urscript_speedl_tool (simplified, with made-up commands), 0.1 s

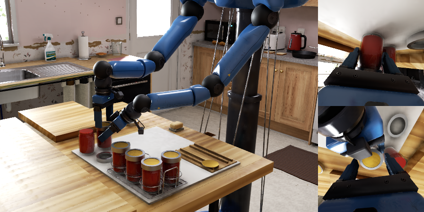R -224 545 1497, 0 100 0, -40 0 -92, 77. L -221 605 1497, -72 68 14, -20 0 -98, 67. Base. Camera 669, 0 30 95, 100 -1 0

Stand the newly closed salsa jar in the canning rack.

right: speedl(in_tool([0.008, -0.018, -0.119, -0.16, -0.04, 0.01]), a=5)
right: rq_move(46)
left: speedl(in_tool([0.000, 0.000, 0.000, 0.00, 0.00, 0.00]), a=5)
left: rq_move(116)
set_base([0.000, 0.000, 0.00])
